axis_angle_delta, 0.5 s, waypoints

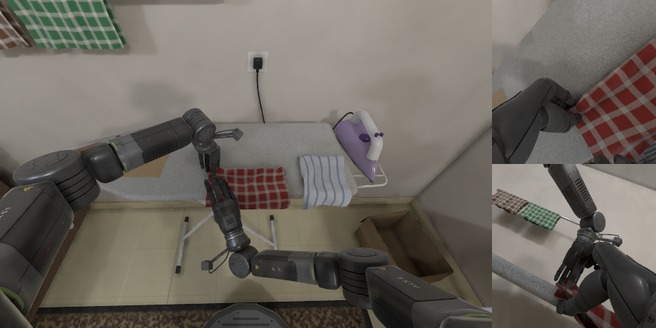R 456 109 902, 88 42 -21, 19 9 98, 81, tips 15 -2 125, 22 95 126, 4 95 125, -13 95 121, -27 93 108. L 543 110 901, -38 2 -93, -93 4 38, 0, tips 16 -43 124, 21 -57 126, 4 -57 125, -13 -63 121, -28 -60 109. Base. Head 0 49. Camera 71 1 1483, 66 0 -75, 0 -100 0

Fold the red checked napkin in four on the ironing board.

right position: -0.1 0.0 0.4; rotation: 0.49 -0.84 0.23 0.1; gripper: 8.1; thumb: 0.0 0.0 0.0; index: 0.0 0.0 0.0; middle: 0.0 0.0 0.0; ring: 0.0 0.0 0.0; little: -0.1 0.3 -0.1
left position: 0.0 0.0 0.0; thumb: 0.0 -0.7 -0.2; index: 0.0 0.5 -0.2; middle: 0.0 0.2 0.0; ring: 0.0 0.0 0.0; little: 0.0 0.0 0.0
base: 0.0 0.0 0.0
head: 0.0 -0.1
